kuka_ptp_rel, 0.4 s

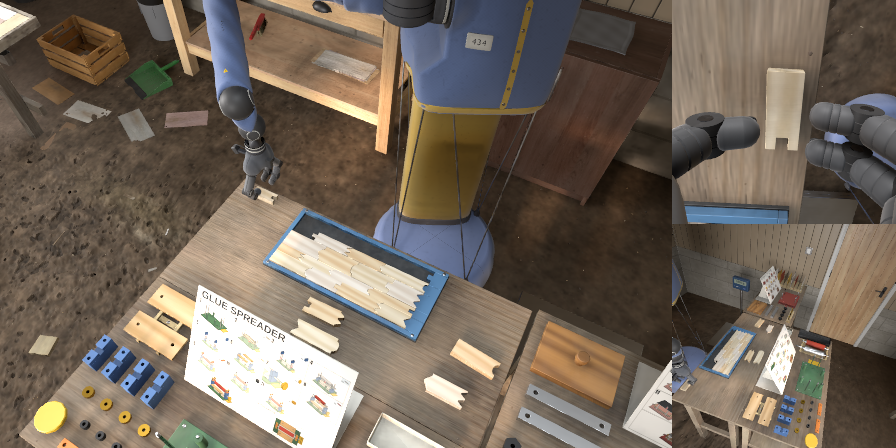R joints 93 111 -118 127 -70 -16 -49, 281 -656 50, 0 0 -100, -89 46 0, 35, tips 0 -29 159, 15 28 160, -15 28 160. Torso joints 779. Base. Camera 1330 -368 1326, -58 -3 -81, -4 100 -1

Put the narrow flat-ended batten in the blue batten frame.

PTP_REL {A1 -0.76, A2 -0.64, A3 -2.53, A4 -1.14, A5 3.79, A6 -1.03, A7 -1.42}
GRIP(34.7)
